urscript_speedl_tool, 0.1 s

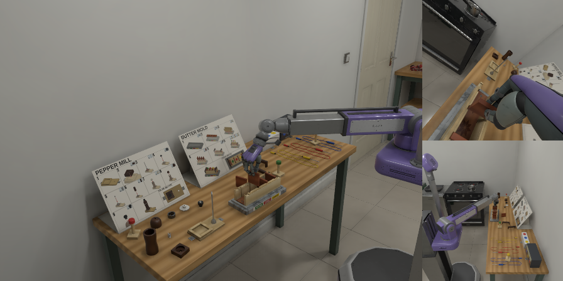R 155 846 1512, 4 100 3, -78 5 -62, 5, tips 14 36 123, 22 55 121, 4 58 123, -8 31 78, -18 32 71. Base. Camera 1865, -2 40 91, 100 5 0

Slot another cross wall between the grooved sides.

speedl(in_tool([0.002, 0.000, 0.012, -0.02, 0.02, 0.15]), a=5)
rq_move(255)
set_thumb([0.000, 0.000, 0.000])
set_index([0.000, 0.000, 0.000])
set_middle([0.000, 0.000, 0.000])
set_ring([0.000, 0.000, 0.000])
set_little([0.000, 0.000, 0.000])
set_base([0.000, 0.000, 0.00])
